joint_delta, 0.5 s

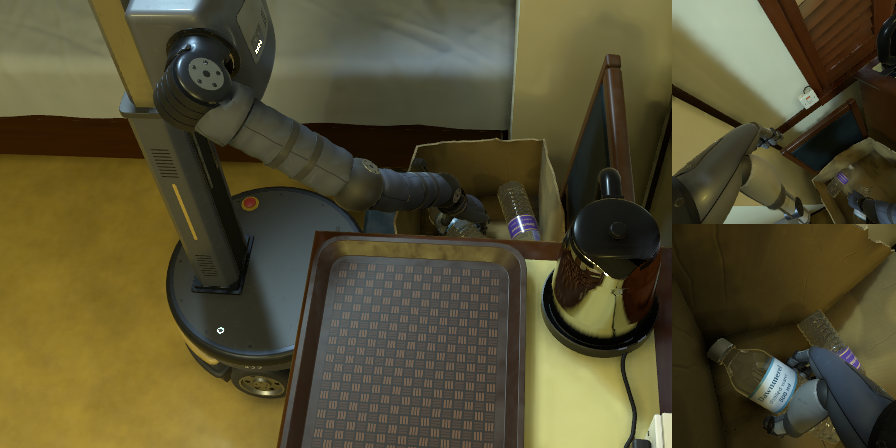R joints 51 6 -115 47 66 -23 24, 484 -20 486, -22 -13 -97, 73 63 -25, 67, tips 15 5 124, 21 86 125, 4 88 125, -12 89 122, -27 87 110. L joints 120 11 -84 82 -97 93 -110, 547 -28 1197, 0 0 -100, -100 0 0, 96, tips 15 12 123, 21 -106 124, 4 -106 125, -13 -107 122, -28 -104 102. Torso joints 635. Camera 560 -1222 2189, -17 57 -81, 98 13 -11

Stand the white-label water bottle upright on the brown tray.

R500500500501499500501474t500519499i500487500m500490500r500490500l500499500
